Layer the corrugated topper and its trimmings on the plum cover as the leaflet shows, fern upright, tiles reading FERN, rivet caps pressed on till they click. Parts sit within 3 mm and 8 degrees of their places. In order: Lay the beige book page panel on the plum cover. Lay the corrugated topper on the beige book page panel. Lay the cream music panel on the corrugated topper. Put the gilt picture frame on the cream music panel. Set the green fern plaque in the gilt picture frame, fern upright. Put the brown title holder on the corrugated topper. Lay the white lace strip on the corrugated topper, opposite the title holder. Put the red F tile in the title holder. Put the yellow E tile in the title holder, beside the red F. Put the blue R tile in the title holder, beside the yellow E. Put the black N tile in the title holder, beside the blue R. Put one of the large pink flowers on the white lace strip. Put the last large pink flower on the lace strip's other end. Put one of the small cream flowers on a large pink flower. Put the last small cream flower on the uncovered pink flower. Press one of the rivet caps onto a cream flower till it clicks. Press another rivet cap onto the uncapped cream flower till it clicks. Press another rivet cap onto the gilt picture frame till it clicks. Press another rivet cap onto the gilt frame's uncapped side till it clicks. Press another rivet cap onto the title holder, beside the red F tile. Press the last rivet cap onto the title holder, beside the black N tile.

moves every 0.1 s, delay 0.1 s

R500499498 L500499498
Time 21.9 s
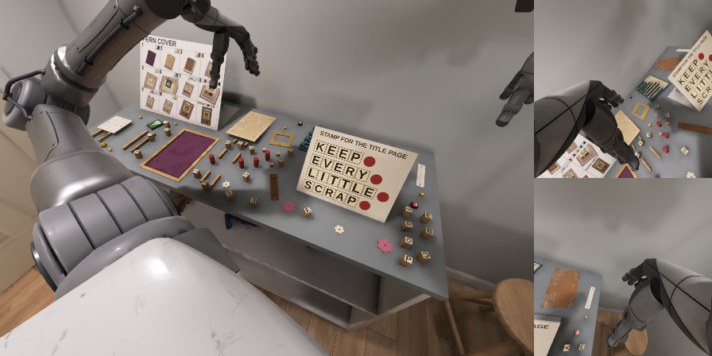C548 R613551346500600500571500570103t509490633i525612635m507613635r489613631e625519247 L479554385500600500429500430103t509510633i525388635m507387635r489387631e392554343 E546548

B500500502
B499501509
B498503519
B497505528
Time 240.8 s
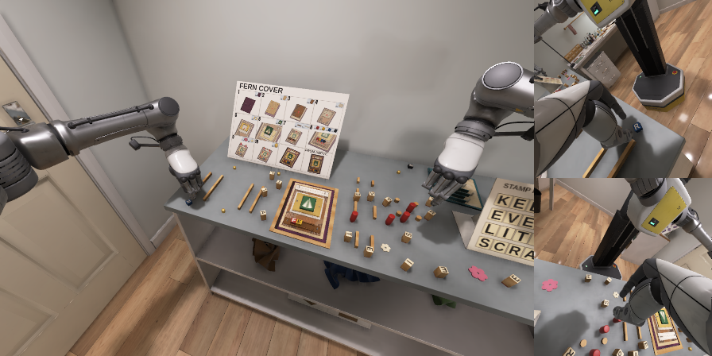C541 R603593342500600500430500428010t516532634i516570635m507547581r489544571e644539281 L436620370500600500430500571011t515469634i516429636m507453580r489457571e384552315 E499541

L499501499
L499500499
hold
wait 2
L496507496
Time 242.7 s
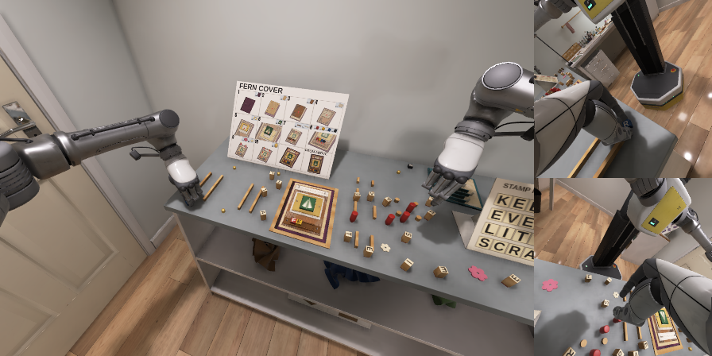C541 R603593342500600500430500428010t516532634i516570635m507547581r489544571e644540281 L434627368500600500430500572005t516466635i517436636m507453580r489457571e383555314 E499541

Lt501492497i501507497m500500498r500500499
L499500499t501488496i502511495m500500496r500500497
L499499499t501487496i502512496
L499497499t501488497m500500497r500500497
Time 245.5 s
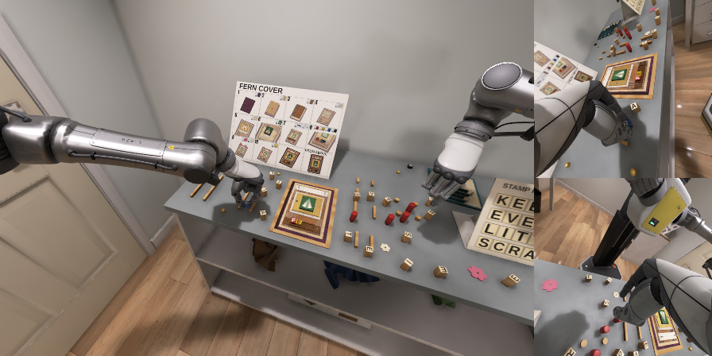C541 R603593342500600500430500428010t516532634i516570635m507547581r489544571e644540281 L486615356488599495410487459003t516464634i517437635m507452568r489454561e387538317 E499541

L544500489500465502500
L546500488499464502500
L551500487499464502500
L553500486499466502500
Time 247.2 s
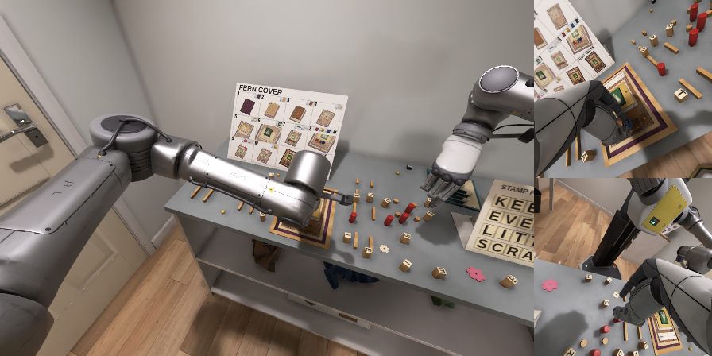C541 R603595342500600500430500428010t516532634i516570635m507547581r489544571e644540281 L526621346493598483471481406003t516464634i517437635m507452568r489454561e433553333 E499541

L498507498
L498505499501499499500
L499504499
L499503499
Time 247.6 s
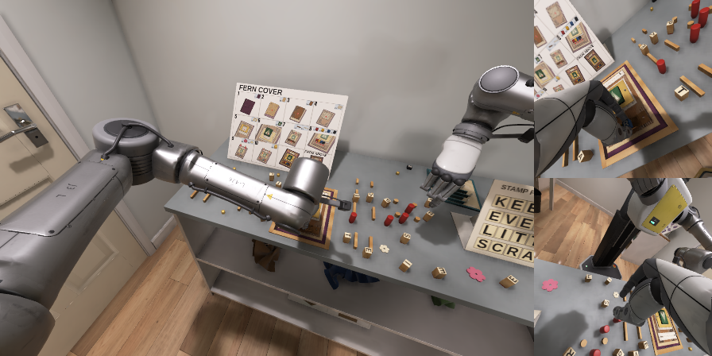C541 R603595342500600500430500428010t516532634i516570635m507547581r489544571e644540281 L526624346494599485472484405003t516464634i517437635m507452568r489454561e433556333 E499541

L500502499
hold
L499500500
L499499501
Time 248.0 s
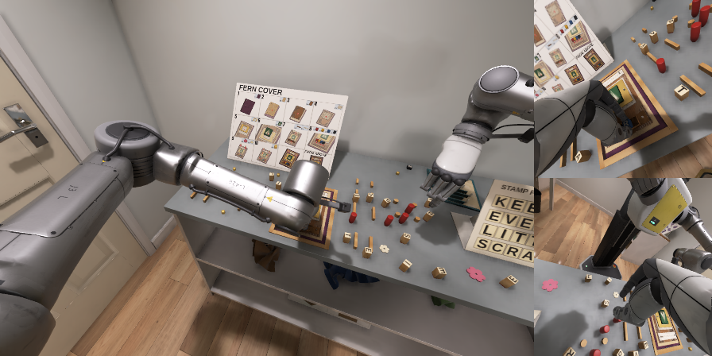C541 R603595342500600500430500428010t516532634i516570635m507547581r489544571e644540281 L526625346494599485472484405003t516464634i517437635m507452568r489454561e433556333 E499541

L499499501502500500500
L499499500504500499500
L498500497507500497500
L497500496510500496500
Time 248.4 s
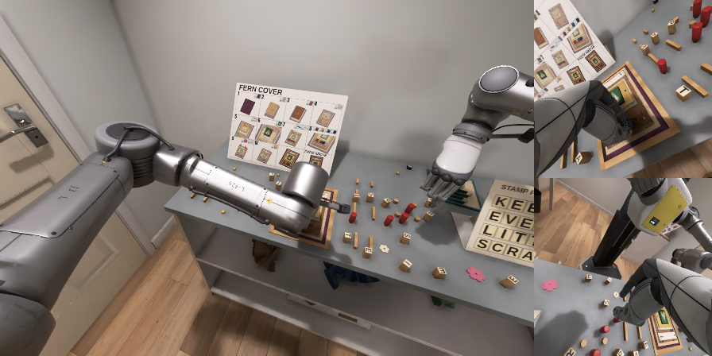C541 R603595342500600500430500428010t516532634i516570635m507547581r489544571e644540281 L526625347494599489472488405003t516464634i517437635m507452568r489454561e433556333 E499541

L496501496510500497500
L497501496508500497500
L498500497505500498500
hold
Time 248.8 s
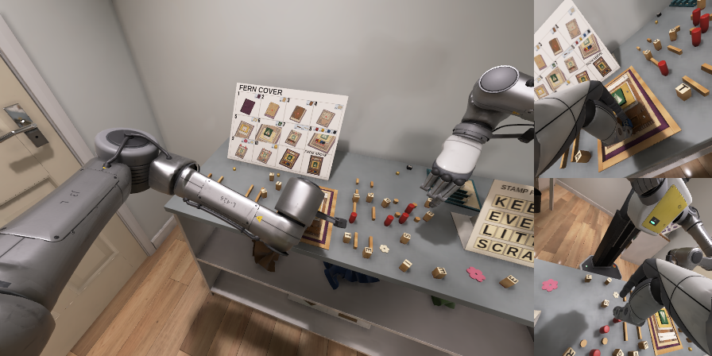C541 R603595342500600500430500428010t516532634i516570635m507547581r489544571e644540281 L526625346499600502471502404003t516464634i517437636m507452568r489454561e431560332 E499541

L498500499501500500500
hold
hold
hold
Lt501495499i501506498
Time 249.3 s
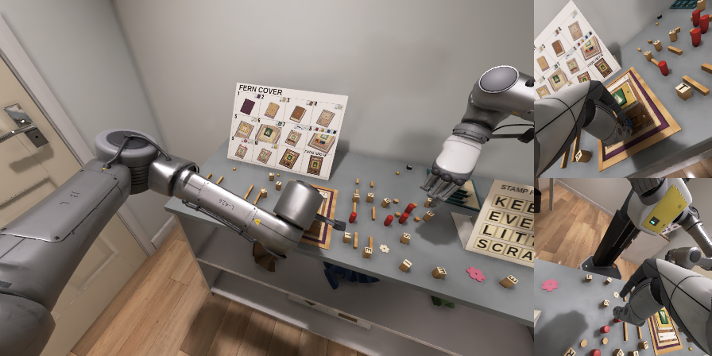C541 R603595342500600500430500428010t516532634i516570635m507547581r489544571e644540281 L525625346499600503471503404003t516464634i517437636m507452568r489454561e431560332 E499541

Lt500501500i500501500
Li500499500
hold
Lt500501500i500499500
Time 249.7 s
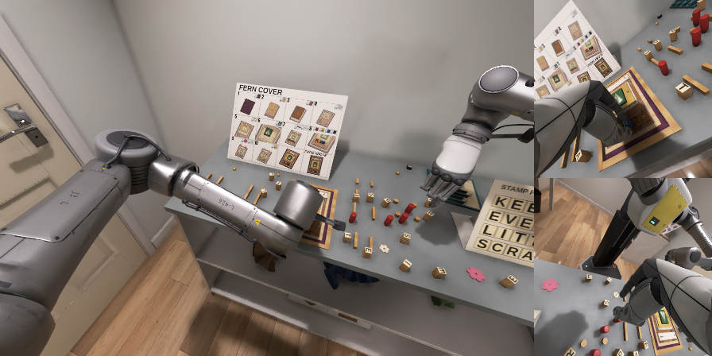C541 R603595342500600500430500428010t516532634i516570635m507547581r489544571e644540281 L525625346499600503471502404006t516466634i517435636m507452568r489454561e431560332 E499541

hold
Lt499503500i499497500
hold
Li500497500m500500502r500501502
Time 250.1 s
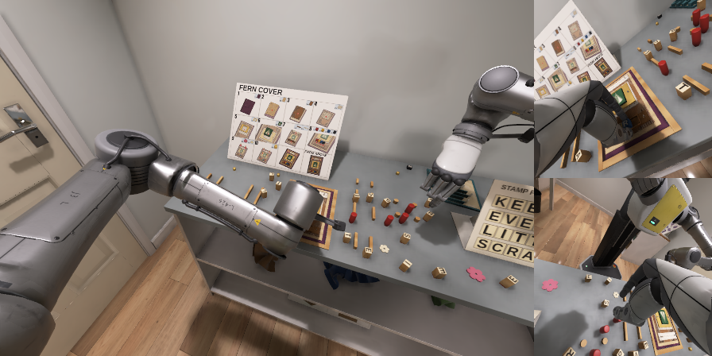C541 R603595342500600500430500428010t516532634i516570635m507547581r489544571e644540281 L525625346499600503471502404009t516468634i517433636m507452568r489454561e431560332 E499541

Li500498500m500502504r500501506
R502501505t500499500i500501500 L499498499m500501508r500501506
R508504516 L499495499m500500505r500501506
R513508526500507500500 L499492500m500500503r500501505
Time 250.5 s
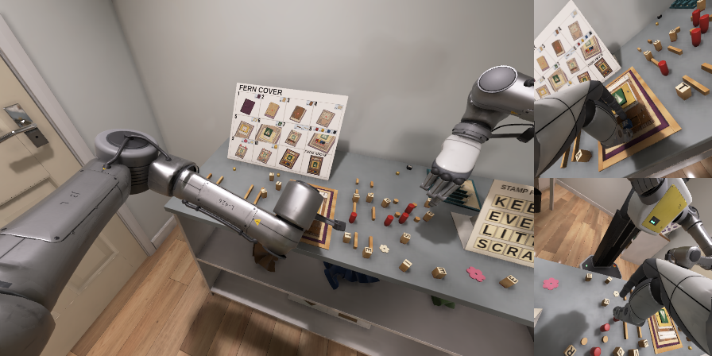C541 R604595344500600500431500428011t515532634i516570635m507547581r489544571e644541282 L525625346499600503471503404010t515469634i517431636m507453574r489456566e431560333 E499541

R517510534500520500500 L500489500m500500502e500491501
R519511535500531499500 L495486500m500500502r500500502e495487501
R518510533501536499500 L486483502m500500502
R515509529501536499500 L470483506500501500500m500500502
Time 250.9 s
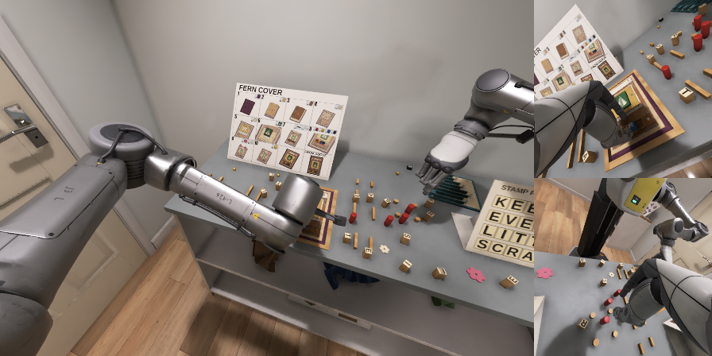C541 R611600358499600499412499453011t515531634i516571635m507547581r489544571e640544288 L524621346499600503471503404010t515469634i517430636m507453577r489457571e430557332 E499541

R514507527501536499500 L454484512500503500500m500500502
R513507526502536499500e502500496 L442487515499505500500m499500502e437484484
R513507525502537499500 L437489517499508500500e432483478
R513506524502537500500 L436489517499510500500m500500501e431482472
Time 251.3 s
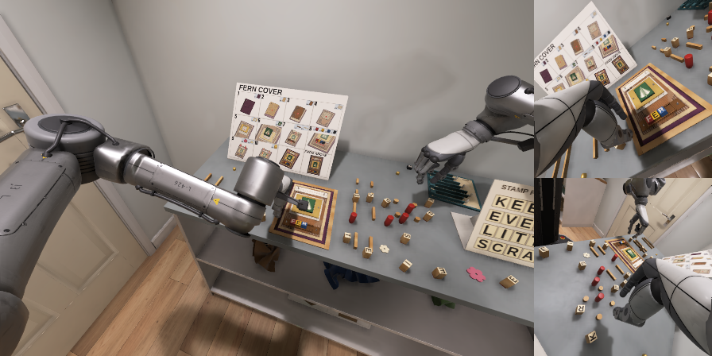C541 R617604370500600499400500503011t515531634i516571635m507547581r489544571e641546287 L505615351500600503466502406010t515469634i517431636m507453579r489456571e411551329 E499541

R513507523501536500500 L436489517500511500500e434480466
R513506523502536499500 L436489517500512500500
R512507523502536499500 L435491517499512500500
R512506523502536500500 L435489516499513500500
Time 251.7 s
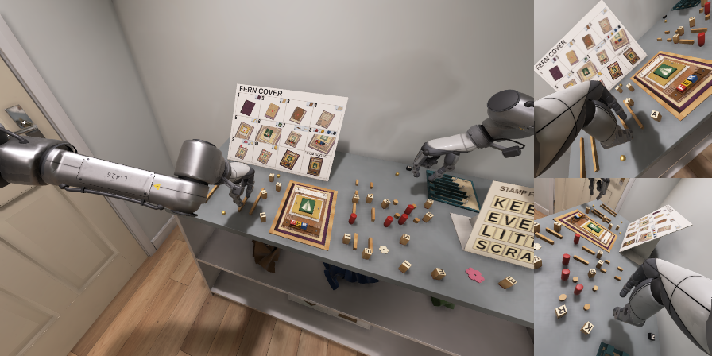C541 R623608380500600499415501552011t515531634i516571635m507547581r489544571e643546284 L478612359500600502451502413010t515469634i517431636m507453580r489456571e383544315 E499541

R512506524502537500500 L434488513499513500500
R513507524501537499500 L434488506499513500500e467468456
R512507525501536499500 L435488497499513500500
R513506526502536499500e494501511 L436487488499514500500
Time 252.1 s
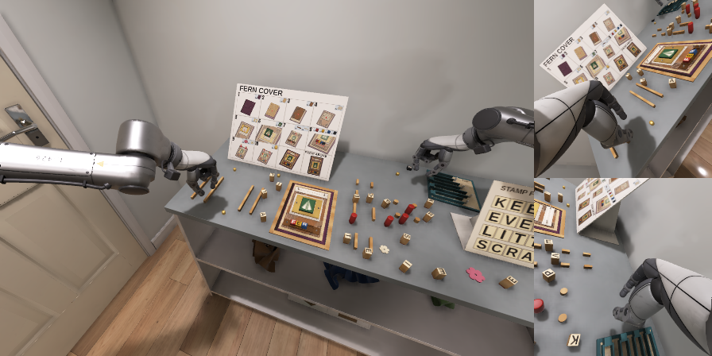C541 R629611390500600498452502588011t515531634i516571635m507547581r489544571e644545283 L451606363500600501435501424010t515469634i517431636m507453580r489456571e366532296 E499541

R513506527502536499500 L437487480499513500500
R514507528502536499500 L438487475499512501500
R515509531502536499500 L440488472499512501500
R517511533502533499500 L441488471498511501500
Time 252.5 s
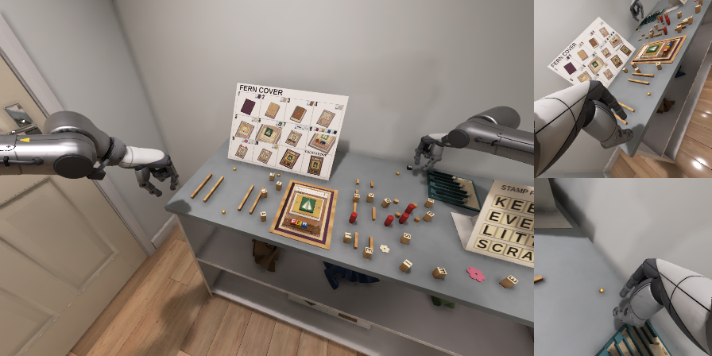C541 R635614402499600498502502600011t515531634i516571635m507547581r489544571e641546289 L425601354501600502422501437010t515469634i517431636m507453580r489456571e356522275 E499541

R517513534501527498500 L442488472498510501500
R515514529501518498500 L446489473498508501500
R509513518 L453491477498505501500
R505510508 L464492481
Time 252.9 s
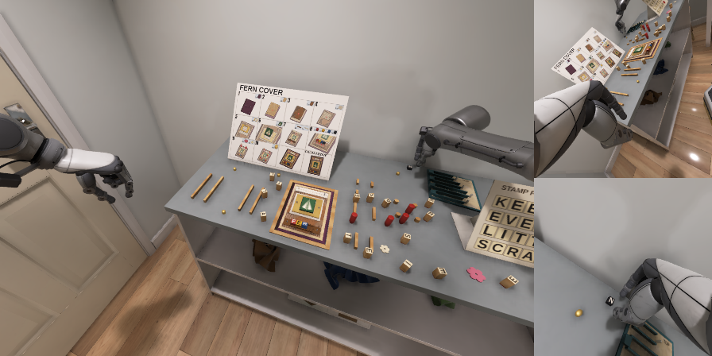C541 R642620415499600499535502594011t515531634i516571635m507547581r489544571e631554302 L402597343501600502415502447010t515469634i517431636m507453580r489456571e351520254 E499541

R502505502 L476494486
R501502500 L486497491
hold
hold
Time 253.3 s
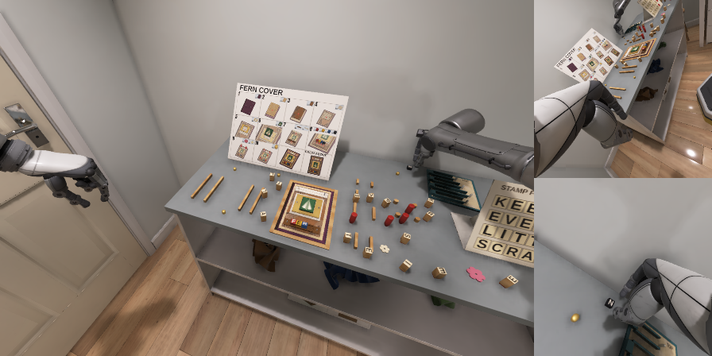C541 R642622417500600499535501594011t515531634i516571635m507547581r489544571e628556305 L392595339500600501415501448010t515469634i517431636m507453580r489456571e350520246 E499541

hold
R500498499 L500499499
hold
hold
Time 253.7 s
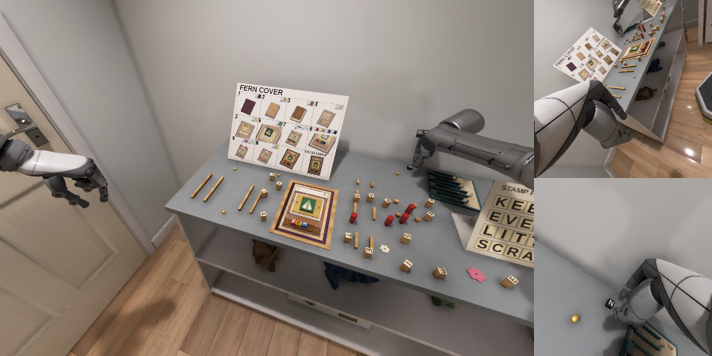C541 R642622417500600500535500594011t515531634i516571635m507547581r489544571e628556305 L392595339500600500415500448010t515469634i517431636m507453580r489456571e350520246 E499541

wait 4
L501499499
hold
hold
hold
R496507500500501500500
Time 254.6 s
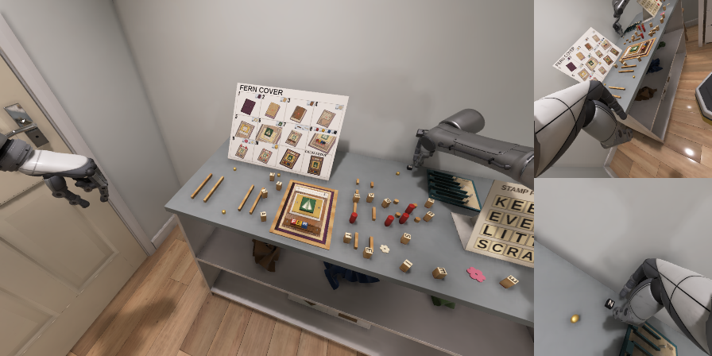C541 R642622417500600500535500594011t515531634i516571635m507547581r489544571e628556305 L392595339500600500415500448010t515469634i517431636m507453580r489456571e350520247 E499541

R493514502e492507506
R493516502e492507506
R497510500
R500505499
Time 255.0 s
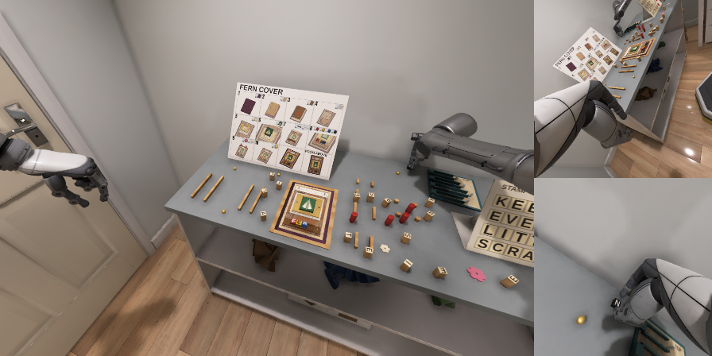C541 R640626418500600499536500593011t515531634i516571635m507547581r489544571e627558307 L392594339500600500415500448010t515469634i517431636m507453580r489456571e350520246 E499541

R500502498
hold
R500500499
hold
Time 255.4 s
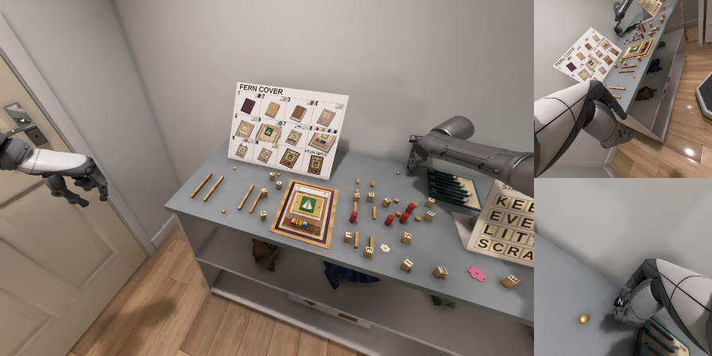C541 R640628418500600500536500593011t515531634i516571635m507547581r489544571e627559307 L392594339500600500415500448010t515469634i517431636m507453580r489456571e350520246 E499541

Rt500503500i500497500
Rt500504500i500495500
hold
Rt500503500i500495500
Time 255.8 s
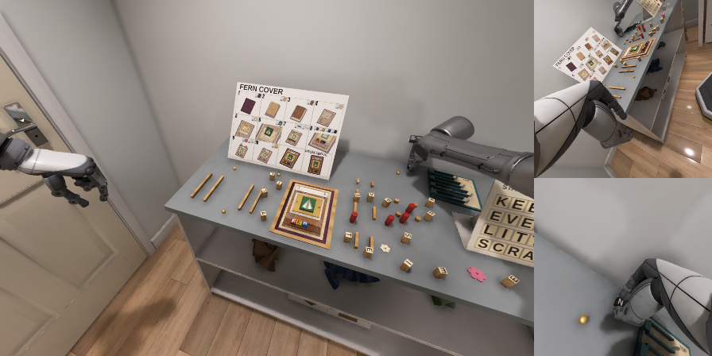C541 R640628418500600500536500593007t516534634i517567635m507547581r489544571e626559307 L392594339500600500415500448010t515469634i517431636m507453580r489456571e350520246 E499541

Rt501503500i501495500
Ri500497500
Ri501496498m500500499
Rt500507498i501492497m500500497r500500498
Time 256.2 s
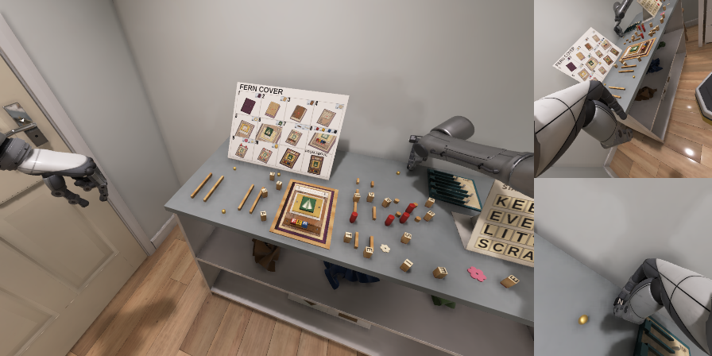C541 R640628418500600500536500593004t516535634i517565636m507547581r489544571e626559307 L392594339500600500415500448010t515469634i517431636m507453580r489456571e350520246 E499541

Rt501511496i502489496m500500496r500500497
Rt501511496r500500497
R499498498t501511497m500500497r500500497
R499495498t501510497m500500497r500500497
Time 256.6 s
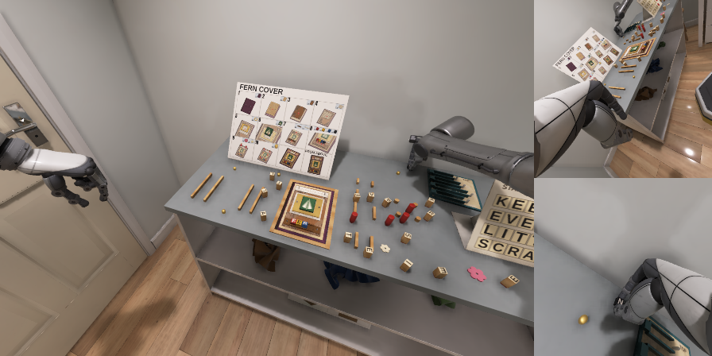C541 R640628418500600500536500593003t516536634i517563635m507548577r489544568e626559307 L392594339500600500415500448010t515469634i517431636m507453580r489456571e350520246 E499541

R500492499t501510497m500500497r500500497
R501490499t501511497m500500497r500501497
R500490499
R500489498t501510497m500500497r500501497
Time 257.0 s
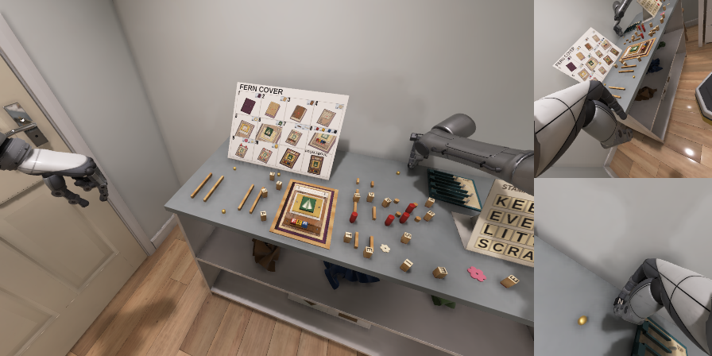C541 R640626418500600500536500593003t516536634i517563635m507548573r489544564e627557307 L392594339500600500415500448010t515469634i517431636m507453580r489456571e350520246 E499541

R500491498
R500494499t501510497m500500497r500501498
hold
Rt501510497m500501497r500501499
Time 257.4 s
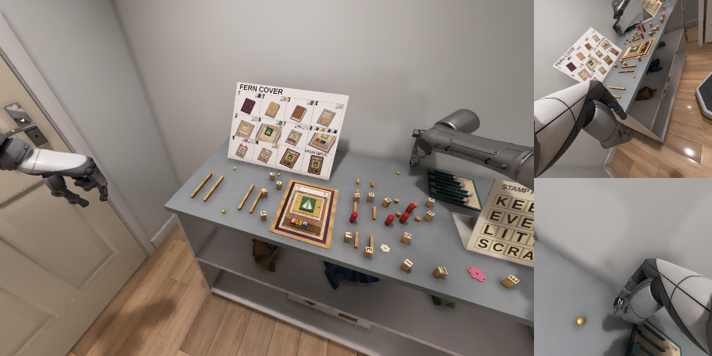C541 R640623418500600500536500593003t516536634i517563635m507548570r489545561e628556306 L392594339500600500415500448010t515469634i517431636m507453580r489456571e350520246 E499541

hold
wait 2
R499499499
hold
hold
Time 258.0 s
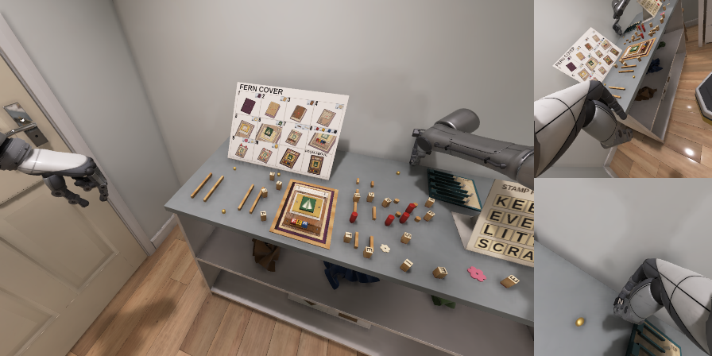C541 R640622418500600500536500593004t516536634i517563635m507549567r489546560e627556306 L392594339500600500415500448010t515469634i517431636m507453580r489456571e350520246 E499541

hold
R496488495
R489478491501499500500
R475479482501492500500
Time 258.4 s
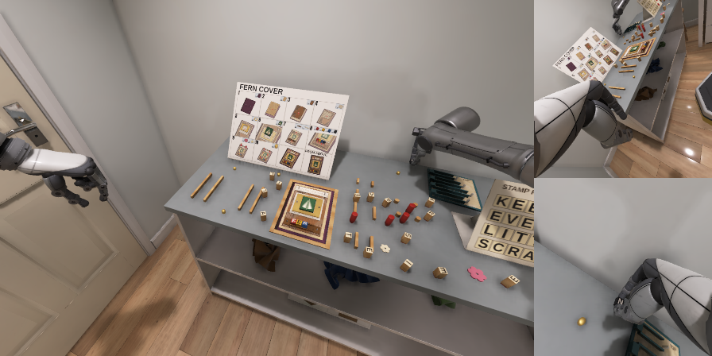C541 R639620417500600500536500593004t516536634i517563635m507549567r489546560e628555305 L392594339500600500415500448010t515469634i517431636m507453580r489456571e350520246 E499541

R461488473501484500500
R455495468501476501500e520487474
R455498468501469501500
R459500471501466501500
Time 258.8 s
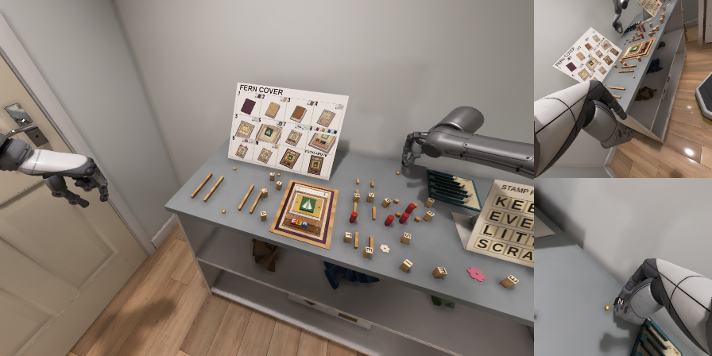C541 R621616405501600503504497600004t516536634i517563635m507549567r489546560e638549293 L392595339500600500415500448010t515469634i517431636m507453580r489456571e350520247 E499541

R461501473501465501500
R464500474501465502500
R466500476501465502500
R467499477501465502500
